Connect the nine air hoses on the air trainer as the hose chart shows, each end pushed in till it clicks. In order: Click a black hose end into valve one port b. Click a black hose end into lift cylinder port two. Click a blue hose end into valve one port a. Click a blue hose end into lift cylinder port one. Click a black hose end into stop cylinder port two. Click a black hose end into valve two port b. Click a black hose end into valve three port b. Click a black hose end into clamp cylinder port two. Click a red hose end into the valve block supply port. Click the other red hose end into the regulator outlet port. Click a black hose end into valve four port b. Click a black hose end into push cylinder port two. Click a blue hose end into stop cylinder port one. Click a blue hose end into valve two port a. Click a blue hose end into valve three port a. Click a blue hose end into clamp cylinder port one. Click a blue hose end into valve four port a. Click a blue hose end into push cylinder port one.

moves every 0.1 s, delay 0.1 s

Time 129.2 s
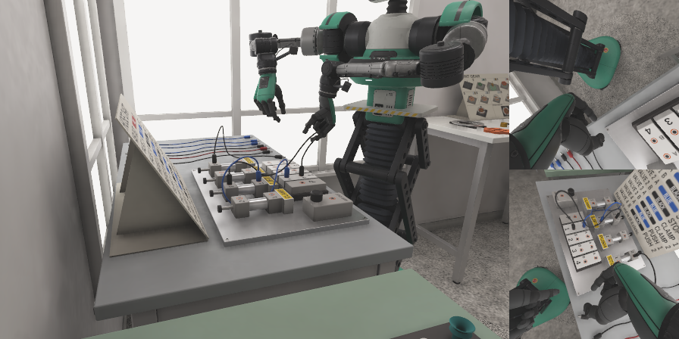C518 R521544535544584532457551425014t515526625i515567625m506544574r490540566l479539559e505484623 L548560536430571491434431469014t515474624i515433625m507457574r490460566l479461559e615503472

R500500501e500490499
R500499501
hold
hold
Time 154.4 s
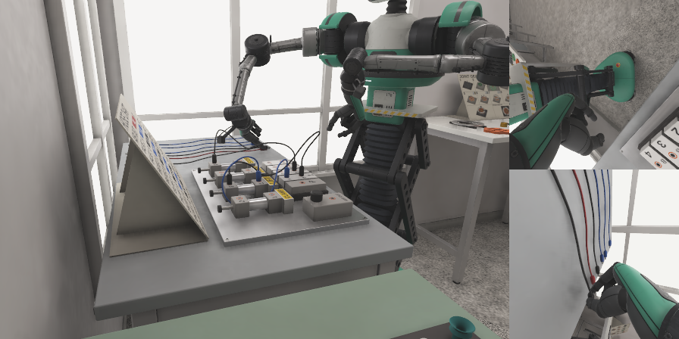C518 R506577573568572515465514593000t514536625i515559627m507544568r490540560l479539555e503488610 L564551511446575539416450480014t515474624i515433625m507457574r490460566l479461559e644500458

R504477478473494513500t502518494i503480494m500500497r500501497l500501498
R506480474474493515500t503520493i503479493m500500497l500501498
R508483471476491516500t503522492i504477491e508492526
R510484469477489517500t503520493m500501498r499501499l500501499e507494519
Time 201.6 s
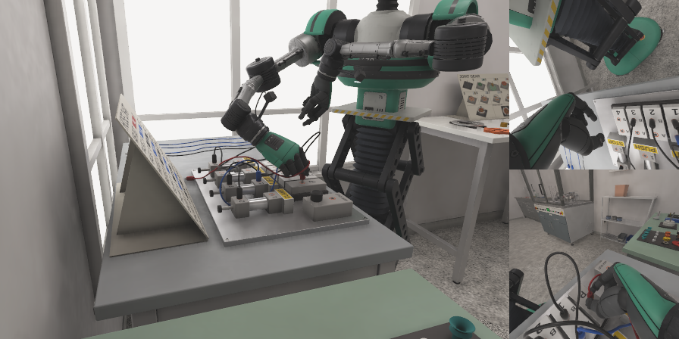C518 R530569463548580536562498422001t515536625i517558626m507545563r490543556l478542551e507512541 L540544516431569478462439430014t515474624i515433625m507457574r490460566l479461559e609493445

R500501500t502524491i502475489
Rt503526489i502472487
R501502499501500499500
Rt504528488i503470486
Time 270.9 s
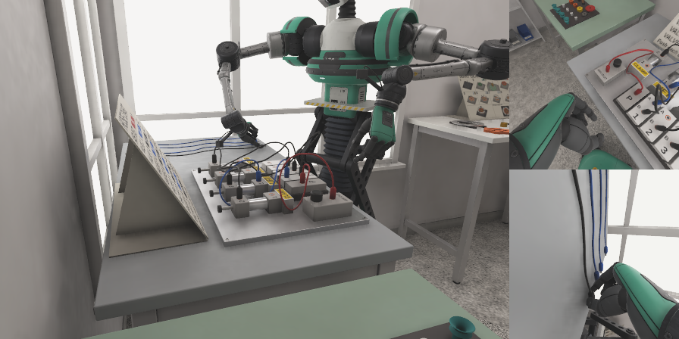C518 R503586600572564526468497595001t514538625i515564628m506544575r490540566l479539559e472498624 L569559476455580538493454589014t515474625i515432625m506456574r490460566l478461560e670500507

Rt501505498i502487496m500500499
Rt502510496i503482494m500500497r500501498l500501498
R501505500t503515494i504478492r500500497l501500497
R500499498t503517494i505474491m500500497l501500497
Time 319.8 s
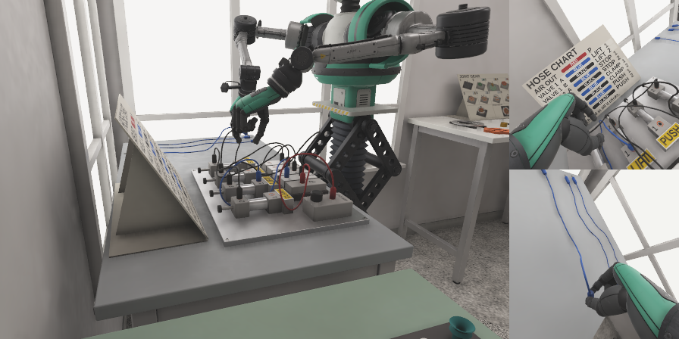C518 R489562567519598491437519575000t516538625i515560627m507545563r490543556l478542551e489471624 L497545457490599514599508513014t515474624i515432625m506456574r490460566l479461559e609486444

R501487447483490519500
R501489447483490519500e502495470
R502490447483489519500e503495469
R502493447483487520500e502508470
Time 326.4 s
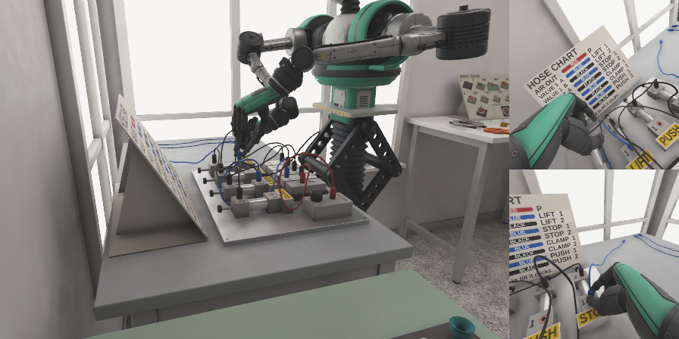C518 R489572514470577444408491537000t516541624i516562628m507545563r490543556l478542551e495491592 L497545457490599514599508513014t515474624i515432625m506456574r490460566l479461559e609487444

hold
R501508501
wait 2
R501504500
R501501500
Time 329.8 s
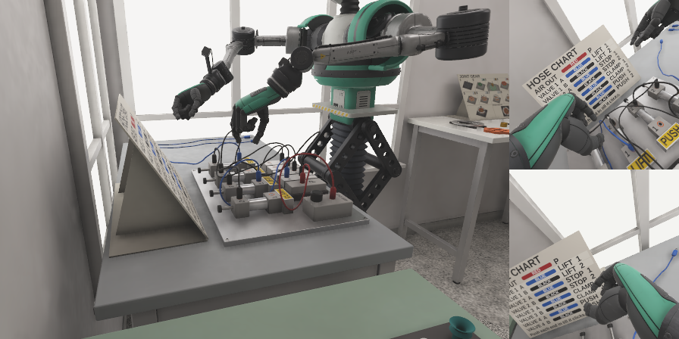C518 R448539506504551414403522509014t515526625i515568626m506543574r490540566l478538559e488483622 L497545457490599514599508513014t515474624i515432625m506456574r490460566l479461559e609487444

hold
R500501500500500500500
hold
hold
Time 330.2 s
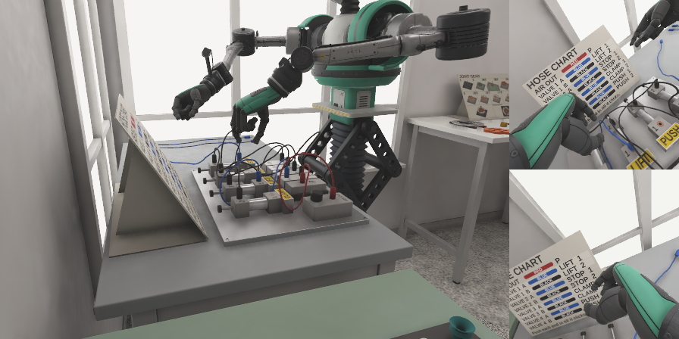C518 R448539506504551414403522509014t515526625i515568626m506543574r490540566l478538559e488484623 L497545457490599514599508513014t515474624i515432625m506456574r490460566l479461559e609487444

B500499500
B500492500
B499479501
B499469501
B499467500
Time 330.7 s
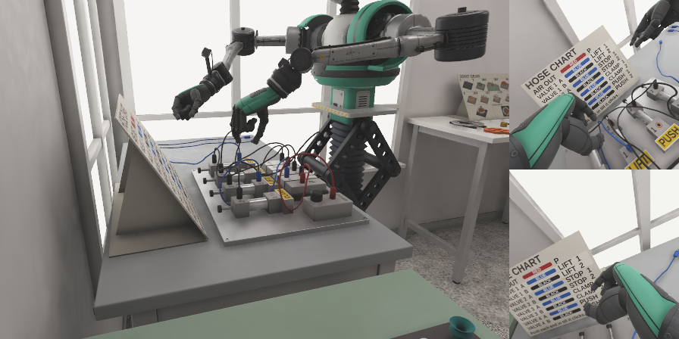C518 R447540509504551414403522509014t515526625i515568626m506543574r490540566l478538559e486484629 L496546460490598514599508513014t515474624i515432625m506456574r490460566l479461559e607487451

B499474500
hold
hold
hold
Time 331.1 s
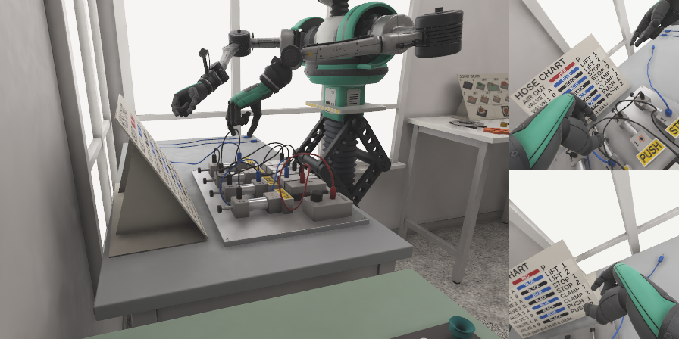C518 R443539522504550414403523508014t515526625i515568626m506543574r490540566l478538559e484484636 L493544472491599513599508513014t515474624i515432625m506456574r490460566l479461559e605487457

R502500494
hold
hold
hold
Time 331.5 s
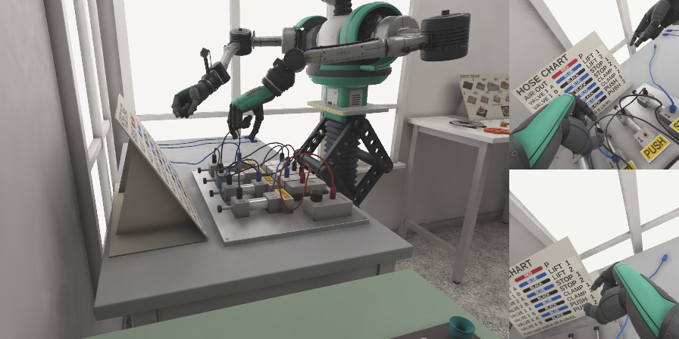C518 R444539519504551414403522508014t515526625i515568626m506543574r490540566l478538559e484484636 L494545470490599514599508513014t515474624i515432625m506456574r490460566l479461559e606487457

hold
hold
hold
R500499501500501500500
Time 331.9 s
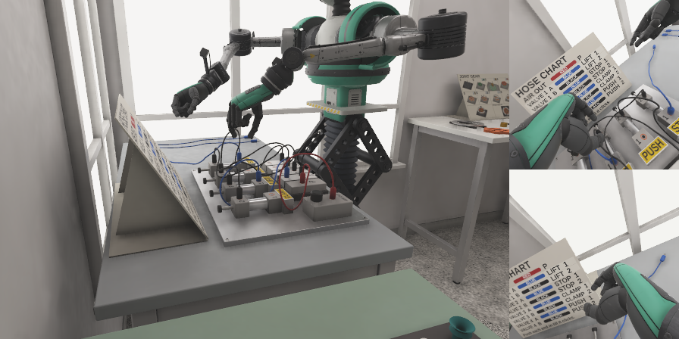C518 R444539519504551414403522508014t515526625i515568626m506543574r490540566l478538559e484484636 L494545470490599514599508513014t515474624i515432625m506456574r490460566l479461559e606487457

R499499502503504501500 L500499502500500501500
R499499502506509502500 L501499501499500502500
R496498501512515502500 L504499498499499503500
R492497502517519502500 L506500496499499504500
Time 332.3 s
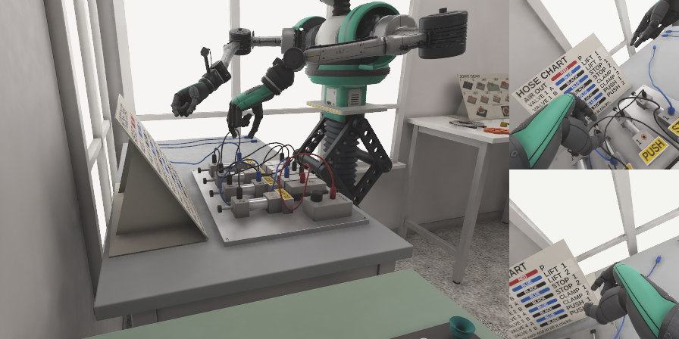C518 R443540520496556417404520518014t515526625i515568626m506543574r490540566l478538559e484482631 L494545470488599513599510513014t515474624i515432625m506456574r490460566l479461559e607486458

R484496506522519501500 L509499494499499506500
R478498511525516499500 L512499494499499507500
R472500516528511497500 L515498493498499507500
R468503520530506495500 L516498492498498507500
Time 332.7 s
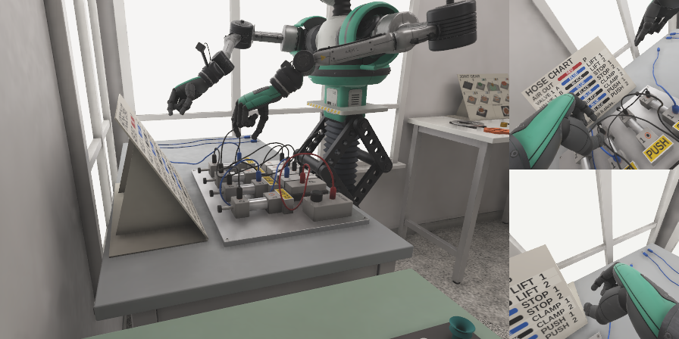C518 R436540524479578442411509545014t515526625i515568626m506543574r490540566l478538559e486476617 L497544467480597511597518515014t515474624i515432625m506456574r490460566l479461559e613478459

R466505522530499494500 L518498491499498508500
R466508523529494494500 L519498490499499508500
R467510524528489495500 L519497489498499507500
R469511524526484496500 L518498490498499506500
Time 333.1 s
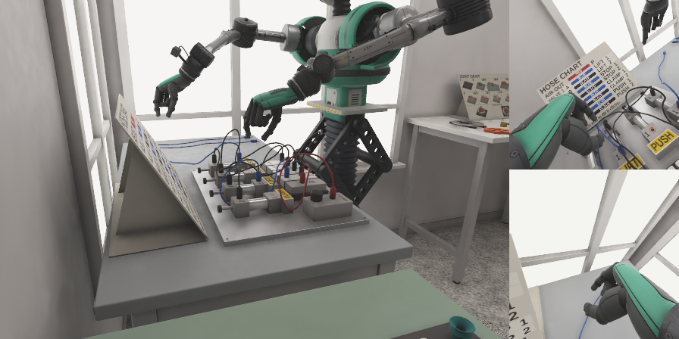C518 R422543534487597479410498544014t515526625i515568626m506543574r490540566l478538559e490478606 L504543463469595508594529516014t515474624i515432625m506456574r490460566l479461559e620470463

R471512523525481497500e506524487 L517498491499499506500
R473513522523480498500e506529491 L516498492499499506500
R476516522522478500500e503528495 L516498492499499506500
R477517521521477501500e503522498 L515499492499499506500
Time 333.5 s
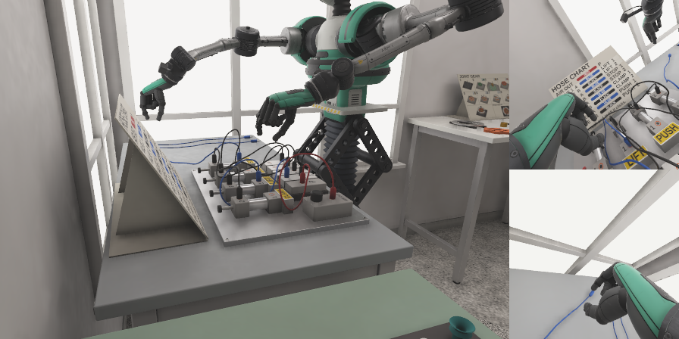C518 R411548545494599510402493516014t515526625i515568626m506543574r490540566l478538559e492488602 L511542459460592505591538517014t515474624i515432625m506456574r490460566l479461559e628471467

R480518521520476502500e499517504 L514499492499499505500
R482518519519476503500 L513499493499499505500
R483517519518475505500 L513498494499499505500
R486519519518475505500 L513499494499499505500
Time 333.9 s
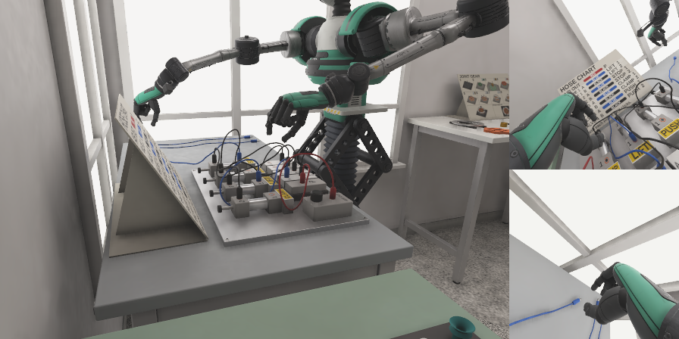C518 R403555555484592535403491480014t515526625i515568626m506543574r490540566l478538559e491494604 L517542456453588503587546518014t515474624i515432625m506456574r490460566l479461559e635474471

R488519518517475506500 L511499494499499505500
R490520517516475506500 L510499494499499505500
R492522516515474507500 L510499495499499505500
R494523515515474508500 L509500496499499505500
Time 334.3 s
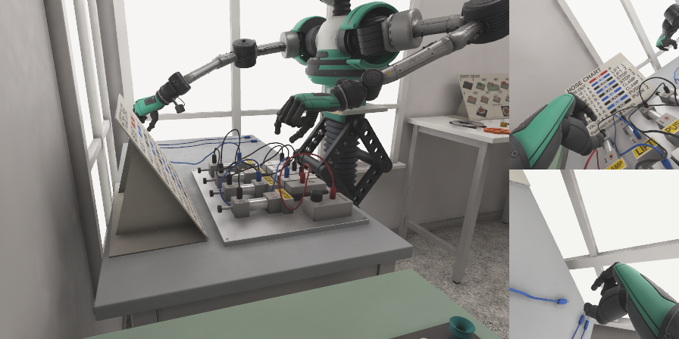C518 R397563563462580547417493444014t515526625i515568626m506543574r490540566l478538559e488496614 L521541454447585501583552519014t515474624i515432625m506456574r490460566l479461559e640477475

R496523514514476508500 L508500496499499504500
R497523511512478507500 L506500497499499504500
R499519507507485505500 L504500498499499504500e508513507
R500514504
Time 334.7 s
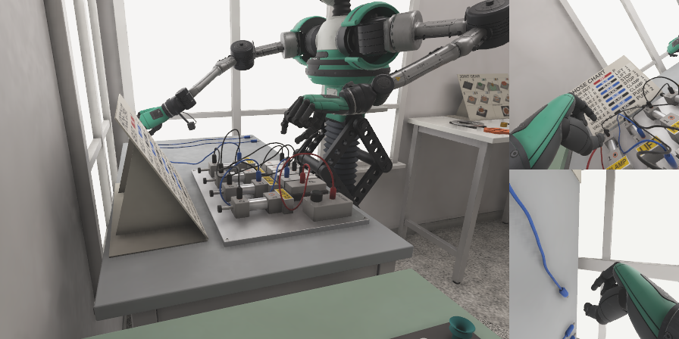C518 R394572568439565544441499419014t515526625i515568626m506543574r490540566l478538559e487498621 L524541452441581499579558519014t515474624i515432625m506456574r490460566l479461559e644481478

R500508502 L501500500500500501500
R499504500500500500500
hold
R500500500
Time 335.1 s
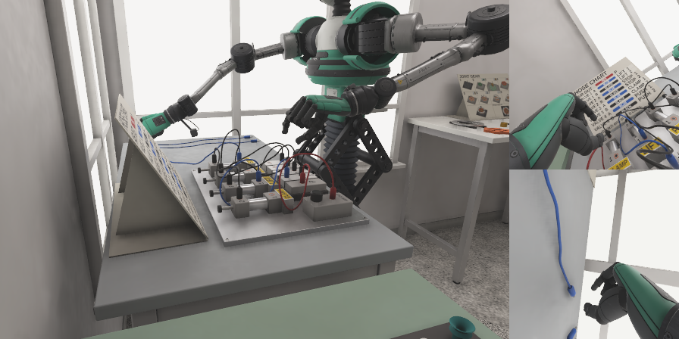C518 R394575568437564543443499418014t515526625i515568626m506543574r490540566l478538559e487500621 L524541452440580499578559519014t515474624i515432625m506456574r490460566l479461559e644482478

hold
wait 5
R499499501
hold
hold
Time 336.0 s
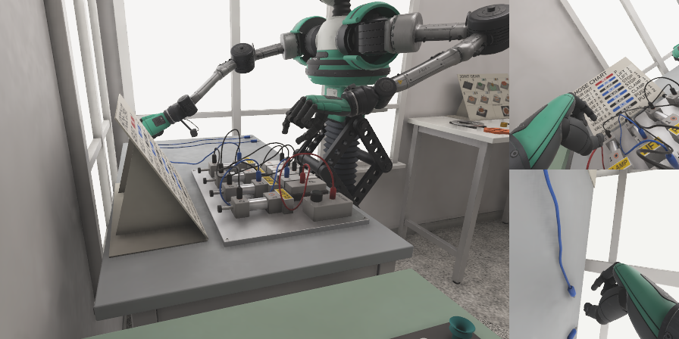C518 R394575568437564543443499418014t515526625i515568626m506543574r490540566l478538559e487500621 L524541452440580499578559519014t515474624i515432625m506456574r490460566l479461559e644482478

hold
R501505500
R502510499
R503517499
R504520499
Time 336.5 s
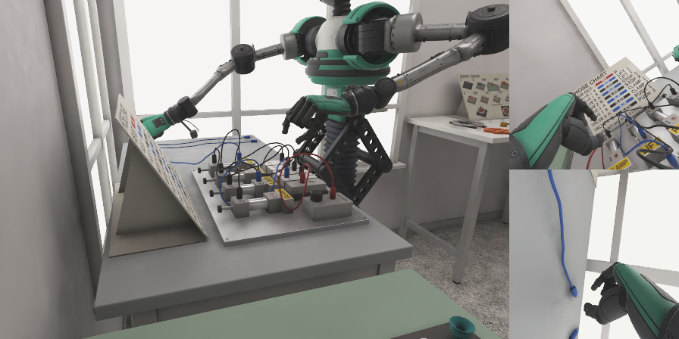C518 R394578568437564543443499418014t515526625i515568626m506543574r490540566l478538559e488503619 L524541452440580499578559519014t515474624i515432625m506456574r490460566l479461559e644482478

R503519499
R501516500
R500513500
R500510500
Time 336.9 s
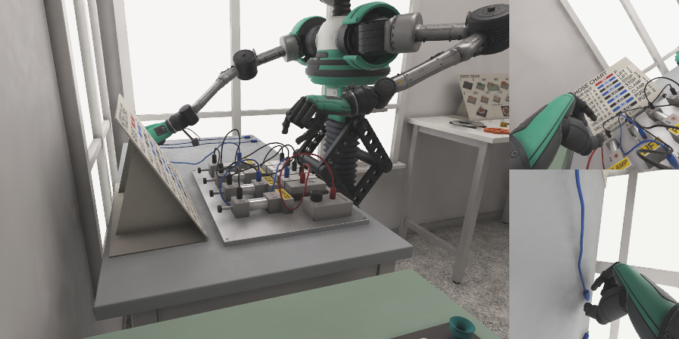C518 R395585568437564543443499418014t515526625i515568626m506543574r490540566l478538559e491508616 L524541452440580499578559519014t515474624i515432625m506456574r490460566l479461559e644482478

R501506500
hold
Rt502500500
Ri501499499
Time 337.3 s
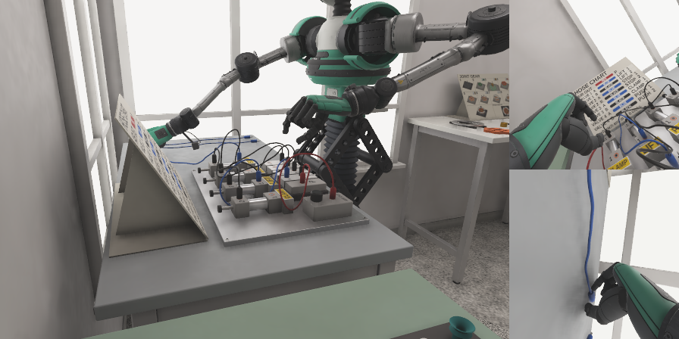C518 R395587568436564543443499418014t513526624i514568626m506543574r490540566l478538559e491509615 L524541452440580499578559519014t515474624i515432625m506456574r490460566l479461559e644482478

Rt502503500i501494499
R501505500t502505500i501493500
R500506500i501495500
Rt502505500i501493500
Rt501505500i501492499
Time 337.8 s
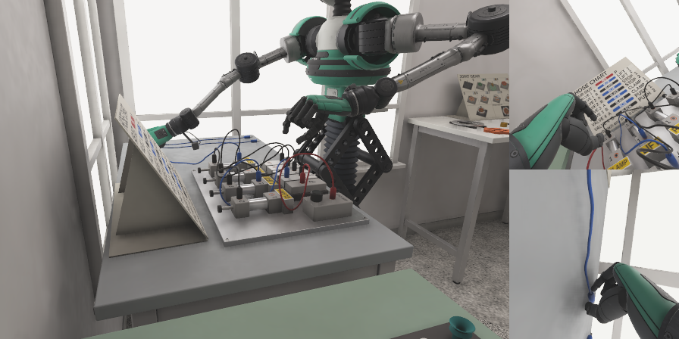C518 R395587568436564543443498418010t513530624i515565626m506544574r490540566l478538559e492510614 L525541452440580499578559519014t515474624i515432625m506456574r490460566l479461559e644482478

hold
R501507502t501505500i501490499
Rt501505500
Rt501505500i501490499
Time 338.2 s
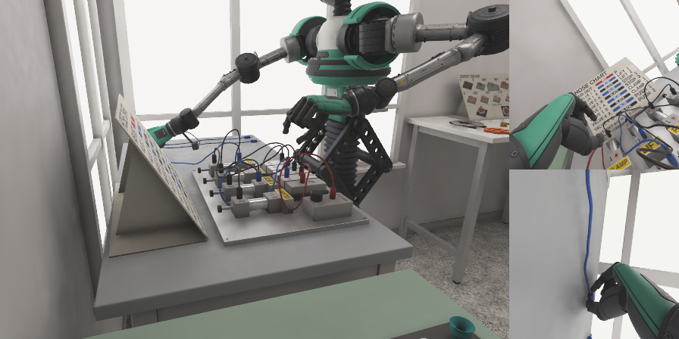C518 R395586567436564543443498418004t514534625i515563627m506544574r490540566l478538559e492510614 L524541452440580499578559519014t515474624i515432625m506456574r490460566l479461559e644482478

Rt501505500i502488498
Rt502504499i502488497
Rt502509497i503484495m500500497r500501498l501501498
Rt503513495i504479493r500500497
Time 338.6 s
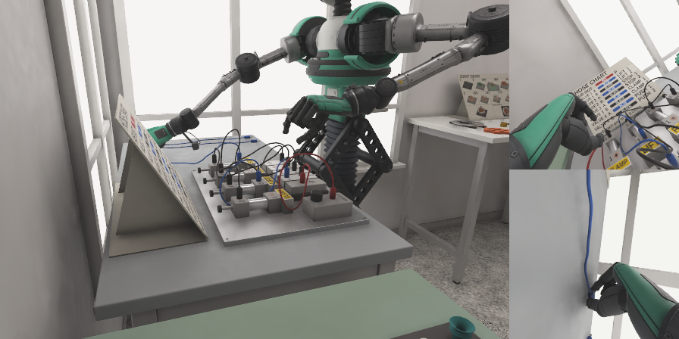C518 R395586567436564543443498418001t514537625i515562628m506544574r490540566l478539559e492510614 L524541452440580499578559519014t515474624i515432625m506456574r490460566l479461559e644482478

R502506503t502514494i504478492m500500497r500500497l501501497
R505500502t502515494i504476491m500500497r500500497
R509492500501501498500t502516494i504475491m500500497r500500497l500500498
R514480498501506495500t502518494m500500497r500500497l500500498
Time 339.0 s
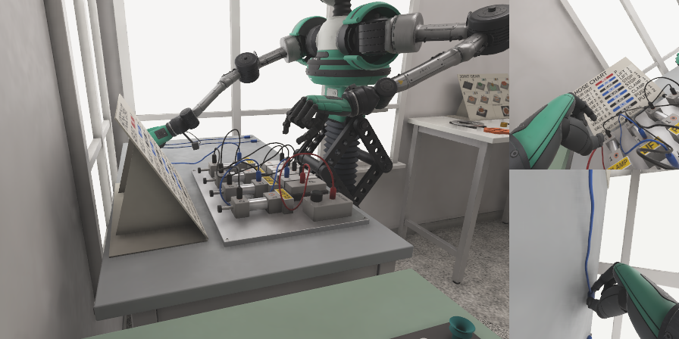C518 R396586568436564543443498418000t514537624i515560627m506544570r490540562l479540556e490507617 L524541452440580499578559519014t515474624i515432625m506456574r490460566l479461559e644482478

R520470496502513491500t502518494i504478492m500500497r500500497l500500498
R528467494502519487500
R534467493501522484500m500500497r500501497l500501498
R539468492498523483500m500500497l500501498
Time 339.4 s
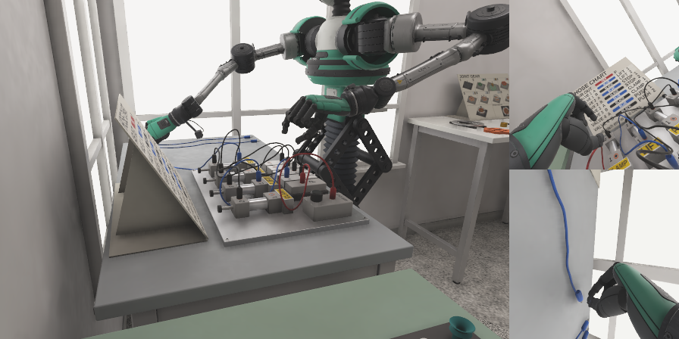C518 R406575566455571554429508430000t514541623i517551625m506544567r490540559l479540554e487496618 L524541452440580499578559519014t515474624i515432625m506456574r490460566l479461559e644482478

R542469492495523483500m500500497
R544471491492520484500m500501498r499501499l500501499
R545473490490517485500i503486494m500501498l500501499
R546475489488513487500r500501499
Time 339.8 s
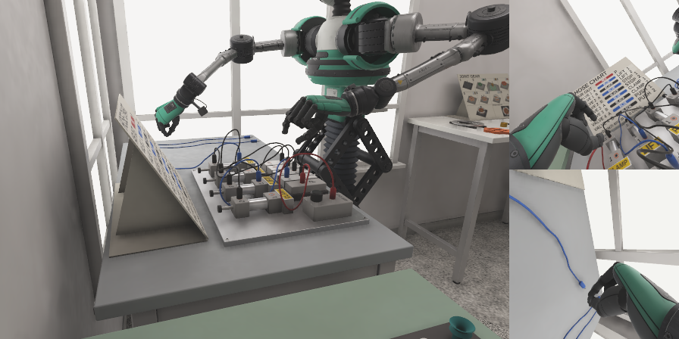C518 R424564563488582556415521452000t514541623i517551625m506545563r490541557l478541552e486488620 L524541452440580499578559519014t515474624i515432625m506456574r490460566l479461559e644482478

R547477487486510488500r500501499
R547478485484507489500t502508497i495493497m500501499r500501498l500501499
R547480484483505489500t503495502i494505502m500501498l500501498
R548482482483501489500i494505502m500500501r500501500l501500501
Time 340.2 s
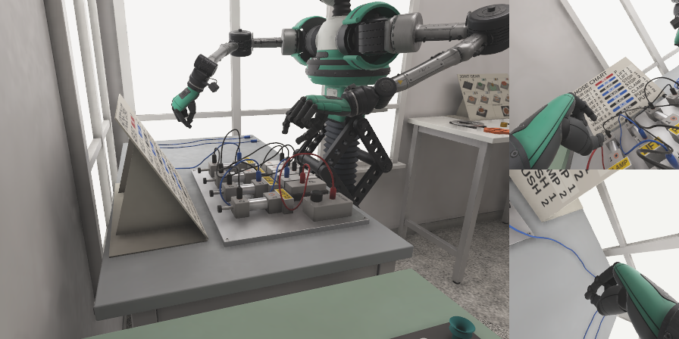C518 R444555556508592538413524458000t511548621i521545623m506546562r490542555l478542550e484484630 L524541452440580499578559519014t515474624i515432625m506456574r490460566l479461559e644482478

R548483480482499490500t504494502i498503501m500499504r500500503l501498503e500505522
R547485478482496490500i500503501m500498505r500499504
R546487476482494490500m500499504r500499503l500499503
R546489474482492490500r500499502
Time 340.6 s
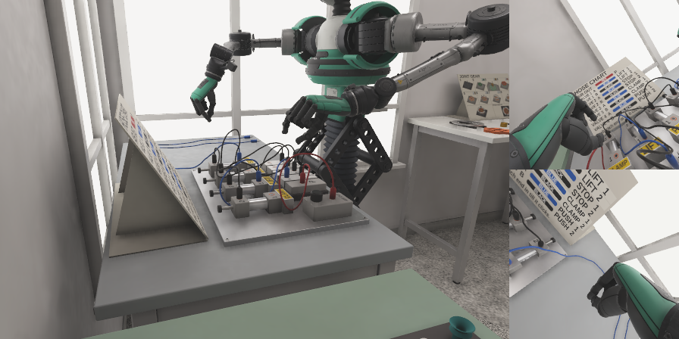C518 R464549547520597514418524449000t508545621i518546623m506544566r490542558l478541553e484487637 L524541452440580499578559519014t515474624i515432625m506456574r490460566l479461559e644482478

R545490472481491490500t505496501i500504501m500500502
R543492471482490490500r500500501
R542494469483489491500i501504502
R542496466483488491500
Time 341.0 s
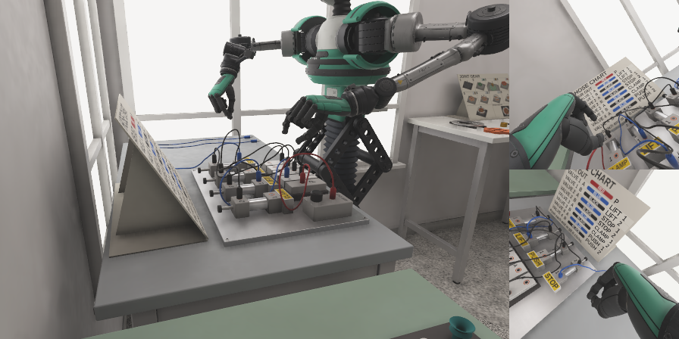C518 R483545534532595493428520433000t509544621i519546623m506544568r490541560l478541554e485492639 L524541452440580499578559519014t515474624i515432625m506456574r490460566l479461559e644482478

R541499464484488491500
R538501462485488491500t504493502i500506502m500500506r500499506l501498505
R536504460486488492500t503494502
R532507458488488493500m500500505
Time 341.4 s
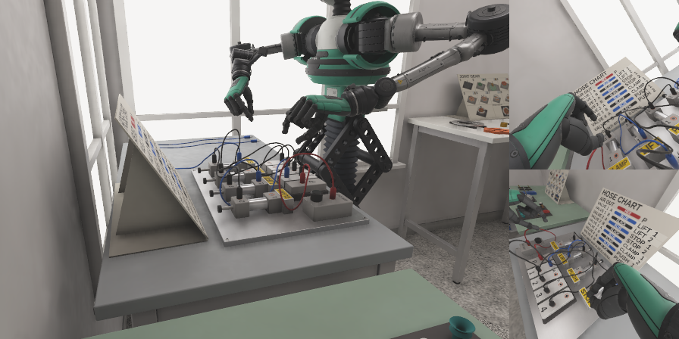C518 R500545518545587481443511418000t512540622i520551626m506544571r490541563l479539557e486500631 L524541452440580499578559519014t515474624i515432625m506456574r490460566l479461559e644482478

R530510456489489494500i499501500
R526515455490490494500i499500500
R523520456492492495500t501500501i499499500
R517525460494494497500t502502499i500495498m500500499r500500499
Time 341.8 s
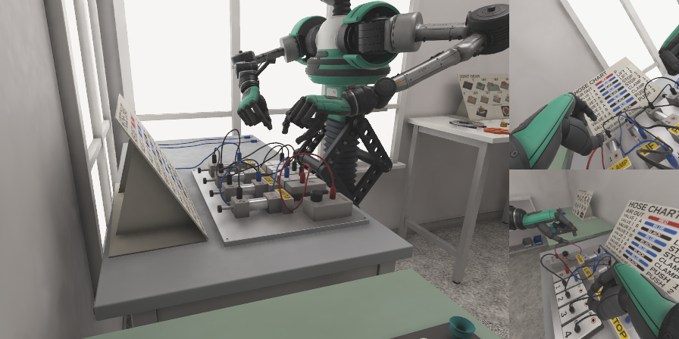C518 R512550500556579477458504409000t513537623i519553626m506544574r490540566l479539559e491509616 L524541452440580499578559519014t515474624i515432625m506456574r490460566l479461559e644482478

R511527467496496498500t502509497i501488495m500500497r500500497l500501498
R505526477t502515495i502483493l501500497
R502522487t502510497i501489496m500500497r500500497l501500497
R500517494t501500500i500499500m500500497r500500497l501501497
